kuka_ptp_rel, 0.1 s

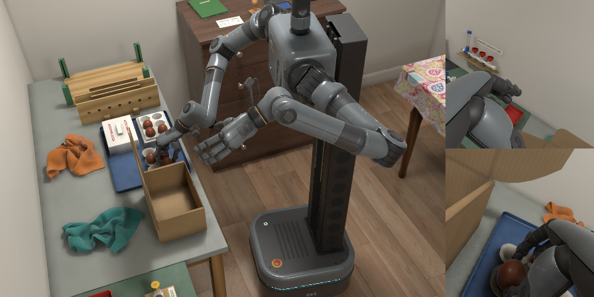R joints 39 38 -76 100 0 -57 95, 562 -3 56, 15 19 -97, 99 2 16, 21, tips 16 19 123, 26 70 125, 6 43 72, -13 41 63. L joints -48 63 76 132 -99 60 -96, 418 396 486, 68 -45 -57, -56 -83 -1, 96, tips 17 13 122, 29 -106 123, 6 -107 125, -18 -107 121. Torso joints 765. Base. Camera 496 1480 1456, -8 -73 -68, -98 16 -6

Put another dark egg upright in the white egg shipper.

R: PTP_REL {A1 0.61, A2 0.88, A3 0.65, A4 1.95, A5 1.33, A6 -1.25, A7 -0.79}
R: GRIP(6.0)
